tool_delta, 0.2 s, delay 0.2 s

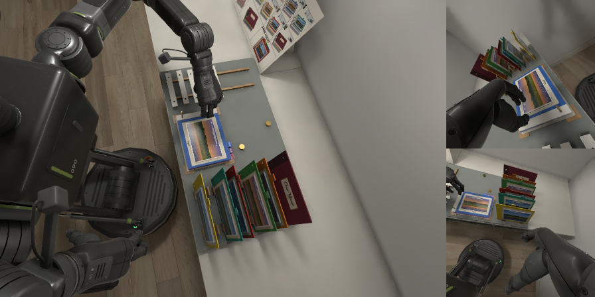R -177 488 -19, -41 88 25, 89 44 -9, 96, tips 15 -12 123, 23 106 124, 6 106 125, -10 40 66, -22 39 60. L -3 692 375, -2 100 -6, -37 5 93, 26, tips 15 -27 125, 24 -67 126, 7 -68 126, -10 -40 61, -22 -41 55. Base. Camera 1592, 9 94 32, 100 -9 0

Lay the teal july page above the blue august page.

R500500500t500500500m500500500r500500501l501500500 L505449467511511471499t500500500i500501500m500501500r500500505l501502504
